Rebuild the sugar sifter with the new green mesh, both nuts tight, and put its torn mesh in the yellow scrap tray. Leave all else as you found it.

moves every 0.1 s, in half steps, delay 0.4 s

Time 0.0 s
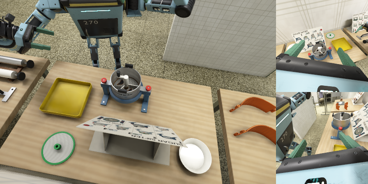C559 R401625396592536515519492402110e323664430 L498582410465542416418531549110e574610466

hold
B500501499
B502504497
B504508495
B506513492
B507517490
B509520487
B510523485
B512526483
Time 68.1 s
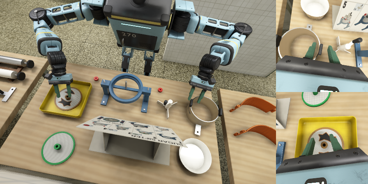C559 R406683345505579438400500492053e367635445 L586671342481580443405500532040e651624428

R508506385493508500500
R508506385494506501500
R508504389493506500500
R508504397493506500500
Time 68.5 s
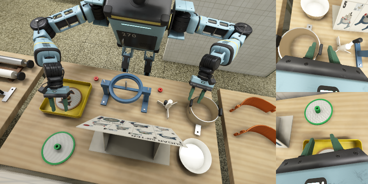C559 R408681320502576436400500497053e377637425 L586671342481580443405500532040e651625428

R504504413494506501500
R503502434
R501502456497504501500
R500500477
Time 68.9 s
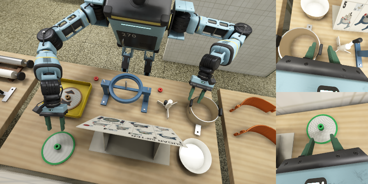C559 R410683296499574433400500502053e394639406 L586671342481580443405500532040e651625428

R498502492
hold
hold
R500500500499500502500
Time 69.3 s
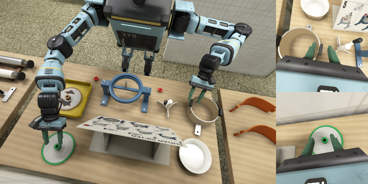C559 R411683284497573431400500504053e407639398 L586671342481580443405500532040e651625428

hold
hold
R498514499
R497530498
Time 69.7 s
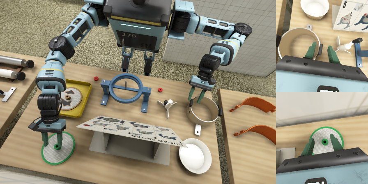C559 R411683283497572431400500505053e407639398 L586671342481580443405500532040e651625428

R497540498
R497542498
R496544500
R497538498
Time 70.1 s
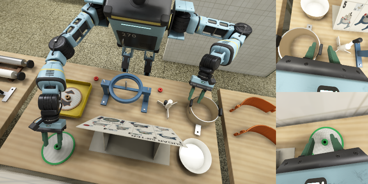C559 R410685283496572431400500505053e408640398 L586671342481580443405500532040e651625428

R498526499
R500512500
hold
hold
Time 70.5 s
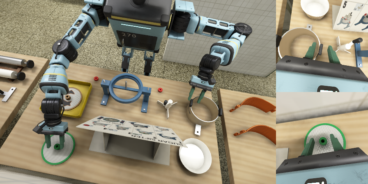C559 R409694282496572431400500505053e411644397 L586671342481580443405500532040e651625428

hold
R500500500498500499463
hold
hold
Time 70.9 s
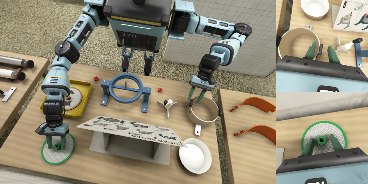C559 R409697282496572431400500505053e412645397 L586671342481580443405500532040e651625428

hold
hold
hold
R500486500
R498462499
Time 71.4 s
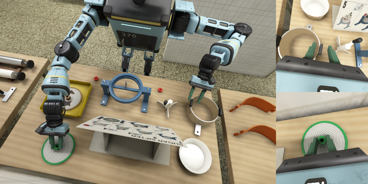C559 R409697282497572430400500505027e411645397 L586671342481580443405500532040e651625428

R498426499
R500396500
R503378502
R506374506503498499500
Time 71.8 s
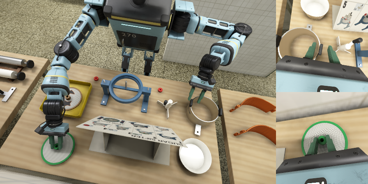C559 R409693282497572430400500505027e410644397 L586671342481580443405500532040e651625428

R513378517503496499500
R527384533500492500500
R540398553500486500500
R553414570500482500500e444464541
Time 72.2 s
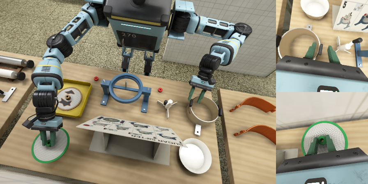C559 R410669283497572431400500504027e405632398 L586671342481580443405500532040e651625428

R565438585500478500500e443474547
R573460595501476498500
R576474601501474498500
R578482602501474498500
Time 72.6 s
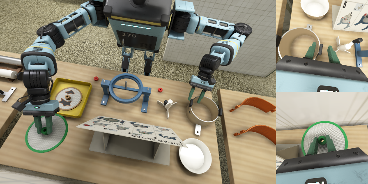C559 R418646294503572430400500495027e395623405 L586671342481580443405500532040e651625428

R579484603501474498500
R579486603503474499500
R579484603503472499500e479492527
R578484605501472498500e482486524
